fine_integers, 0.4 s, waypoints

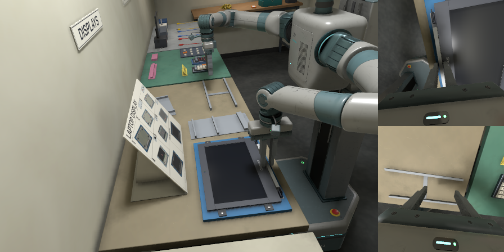R 479 -328 118, 0 0 -100, 0 -100 0, 90. L 372 380 34, 0 0 -100, 100 -1 0, 18. Base. Camera 620 1050 660, 1 -84 -55, -99 6 -11
47870,-32767,11840,31389,-57,1,8976,37202,38043,3413,22273,22135,-87,1785,0,0,0

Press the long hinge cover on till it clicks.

47871,-32768,11840,31407,-58,3,8976,37294,38063,4274,22273,22132,-85,1785,-7,-7,-2
